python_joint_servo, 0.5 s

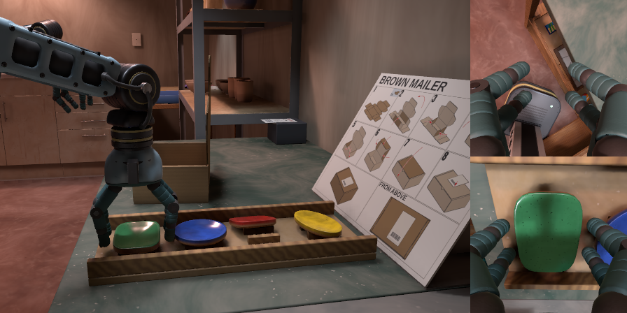R joints 74 132 -92 133 88 -72 34, 202 -486 40, 0 0 -100, 83 -55 0, 79, tips 18 -48 131, 19 48 131, -19 48 131, -19 -48 131. L joints 98 67 -88 124 -94 82 -6, 455 218 155, 30 -9 -95, 41 -89 21, 39, tips 18 28 131, 19 -27 131, -19 -28 131, -19 28 131. Torso joints 582. Base. Camera -124 -1017 306, 69 68 -24, 70 -71 0
right.servo_j([1.285, 2.312, -1.610, 2.314, 1.542, -1.257, 0.588])
right.gripper.move(0.079)
right.move_thumb(0.018, -0.048, 0.131)
right.move_index(0.019, 0.048, 0.131)
right.move_middle(-0.019, 0.048, 0.131)
right.move_ring(-0.019, -0.048, 0.131)
left.servo_j([1.702, 1.171, -1.528, 2.168, -1.646, 1.436, -0.105])
left.gripper.move(0.039)
left.move_thumb(0.018, 0.028, 0.131)
left.move_index(0.019, -0.027, 0.131)
left.move_middle(-0.019, -0.028, 0.131)
left.move_ring(-0.019, 0.028, 0.131)
torso.move(0.582)
base.move(0.000, 0.000, 0.000)

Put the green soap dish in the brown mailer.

right.servo_j([1.282, 2.311, -1.619, 2.313, 1.535, -1.246, 0.590])
right.gripper.move(0.068)
right.move_thumb(0.018, -0.042, 0.131)
right.move_index(0.019, 0.043, 0.131)
right.move_middle(-0.019, 0.043, 0.131)
right.move_ring(-0.019, -0.042, 0.131)
left.gripper.move(0.040)
left.move_index(0.019, -0.028, 0.131)
left.move_middle(-0.019, -0.028, 0.130)
